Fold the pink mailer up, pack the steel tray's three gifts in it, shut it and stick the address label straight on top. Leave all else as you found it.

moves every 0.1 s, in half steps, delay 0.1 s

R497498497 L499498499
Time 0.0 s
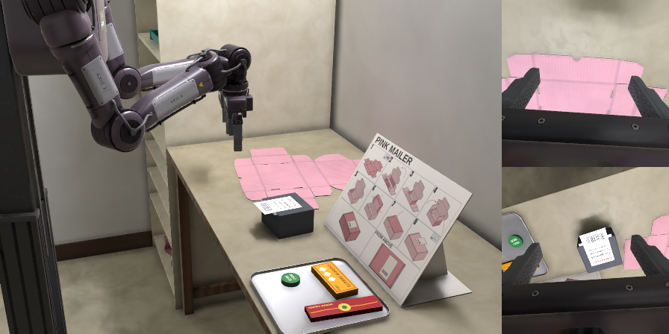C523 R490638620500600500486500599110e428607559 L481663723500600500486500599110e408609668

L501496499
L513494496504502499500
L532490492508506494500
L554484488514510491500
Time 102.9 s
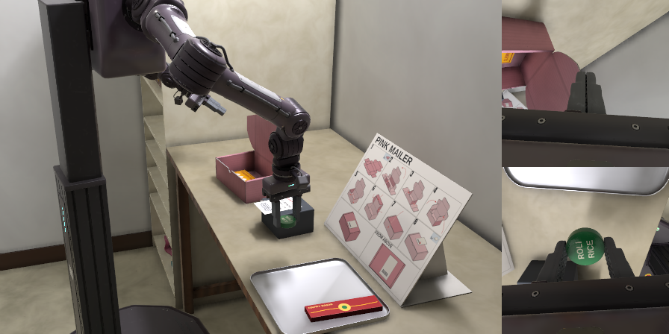C523 R523681595504600506411507455044e474574546 L477661757581559493539456581000e350607741

R495496611510500492500
R495496609510500492500
R494496606510500494500
R493496608510500494500
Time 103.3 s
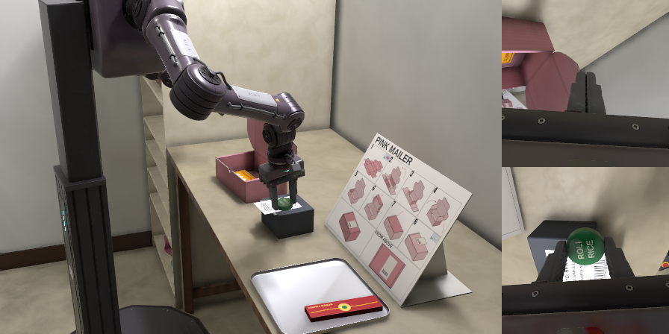C523 R523680616509599513411514456044e473585551 L477661757581559493539456581000e350607741

R493496608508500492500
R494498606508500492500
R494496606510500494500
R492496606510500494500
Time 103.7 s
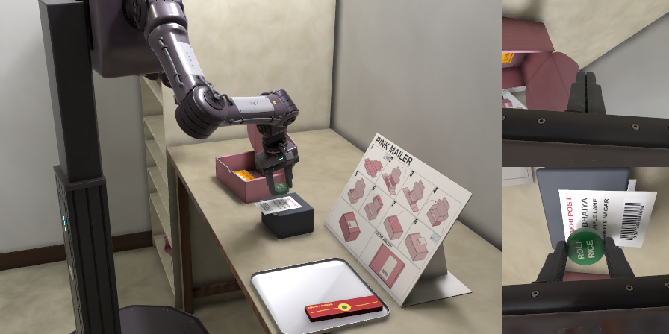C523 R522680643514597520412522457044e474602564 L477661757581559493539456581000e350607741

R486498604508500494500
R476498603508500494500
R464496600505500495500
R457498598505500497500
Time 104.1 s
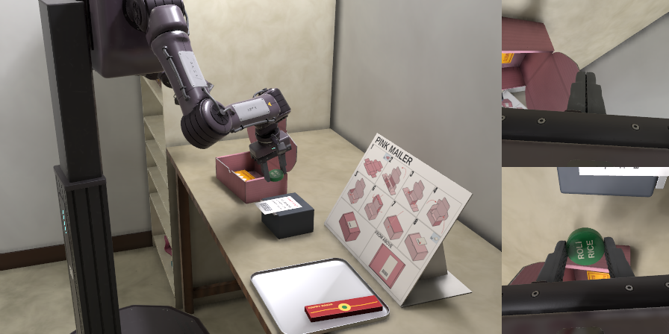C523 R518680664517595525413527458044e475610574 L477661757581559493539456581000e350607741

R455502597505500497500
R458510592501500498500
R468538570487500509500
R480572544472500519500e497534624
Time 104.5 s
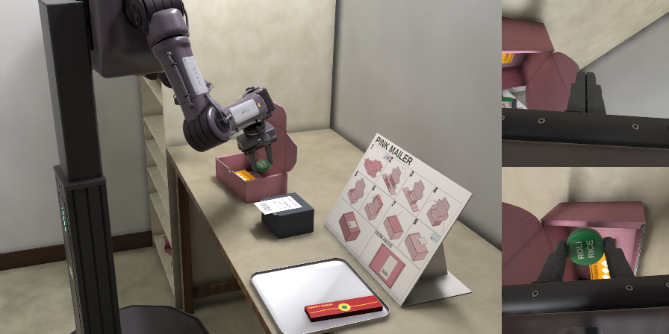C523 R508684686516596523413525457044e475619594 L477661757581559493539456581000e350607741

R490590522466500526500
R494592507466500524500
R497572497479500515500
R498548493493500504526
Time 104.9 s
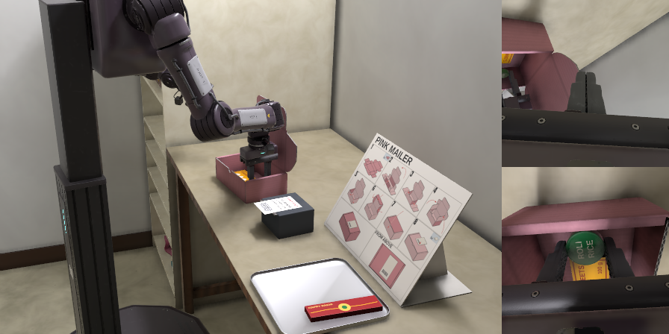C523 R507701689501600501411501455044e476622614 L477662758581559493539456581000e350607741

R498524491
R498508493
hold
hold
